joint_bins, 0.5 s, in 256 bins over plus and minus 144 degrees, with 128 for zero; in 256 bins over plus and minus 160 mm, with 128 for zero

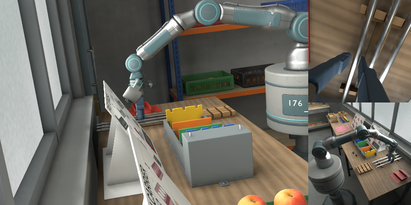R joints 65 69 55 0 55 -12, 343 -659 874, 0 -1 -100, 79 61 -1, 25. Torso joints 272. Base. Camera 1727 211 1343, -84 -48 -24, -47 88 -11

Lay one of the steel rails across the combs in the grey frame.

128 129 127 128 128 128 1 128 128 128 128
